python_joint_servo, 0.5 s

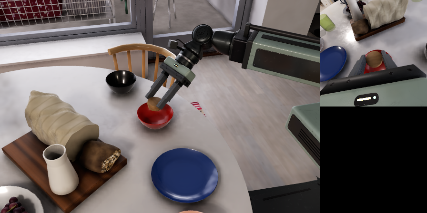R joints -49 25 47 -71 -73, 329 580 99, -31 70 -64, 92 40 0, 50. Torso joints 488. Camera -396 747 696, 74 -19 -64, -24 -97 1
arm.servo_j([-0.854, 0.025, 0.813, -1.246, -1.267])
arm.gripper.move(0.050)
torso.move(0.488)

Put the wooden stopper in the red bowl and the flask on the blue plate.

arm.servo_j([-0.851, 0.023, 0.823, -1.245, -1.272])
arm.gripper.move(0.040)
torso.move(0.431)
